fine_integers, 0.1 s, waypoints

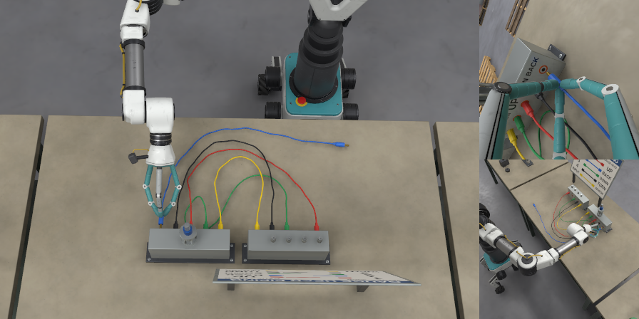R 743 -516 56, 76 0 -66, -66 0 -76, 3, tips 0 -7 198, 6 5 200, -7 5 199. Base. Camera 1354 -315 1703, -43 1 -90, -2 100 2
74328,-51571,5577,-17152,17117,-7838,286,0,-707,19791,610,483,19964,-695,511,19941,0,0,0

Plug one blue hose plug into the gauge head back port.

74797,-51545,5604,-17151,17120,-7838,699,0,539,19340,-1137,-679,19023,1061,-643,19089,-11,-39,0
